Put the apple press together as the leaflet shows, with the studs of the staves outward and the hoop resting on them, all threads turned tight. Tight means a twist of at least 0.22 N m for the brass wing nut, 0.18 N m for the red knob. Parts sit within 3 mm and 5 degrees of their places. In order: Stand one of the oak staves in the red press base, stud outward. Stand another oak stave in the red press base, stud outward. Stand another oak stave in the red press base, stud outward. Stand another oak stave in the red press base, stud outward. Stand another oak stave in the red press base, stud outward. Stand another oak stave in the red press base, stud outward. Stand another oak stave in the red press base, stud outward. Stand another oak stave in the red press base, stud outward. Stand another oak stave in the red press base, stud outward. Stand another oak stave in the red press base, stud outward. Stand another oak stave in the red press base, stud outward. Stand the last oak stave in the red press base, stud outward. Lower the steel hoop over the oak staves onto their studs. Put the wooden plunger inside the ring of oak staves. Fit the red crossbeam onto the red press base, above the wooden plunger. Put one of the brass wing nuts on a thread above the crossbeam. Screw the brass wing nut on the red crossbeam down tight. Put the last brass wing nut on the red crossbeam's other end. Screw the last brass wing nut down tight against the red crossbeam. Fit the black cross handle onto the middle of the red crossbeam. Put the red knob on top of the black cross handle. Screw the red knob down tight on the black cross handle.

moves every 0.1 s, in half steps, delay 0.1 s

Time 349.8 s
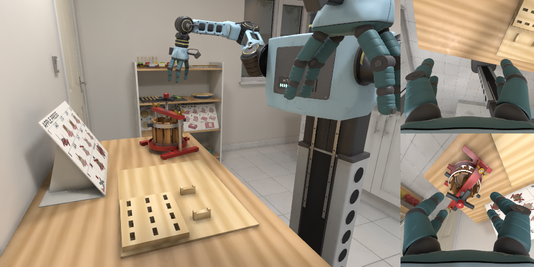C516 R471518534484598512470507405080t519452631i519548631m481548631r481453631e552470553 L545511334500600500448500586112t519566631i519434631m481434631r481566631e616481324

hold
hold
hold
hold
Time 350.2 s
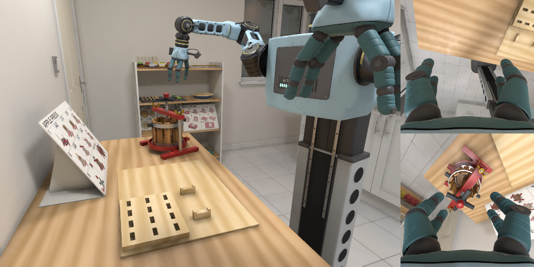C516 R471518534484598512470507405080t519452631i519548631m481548631r481453631e552470553 L545511334500600500448500586112t519566631i519434631m481434631r481566631e616481324

done
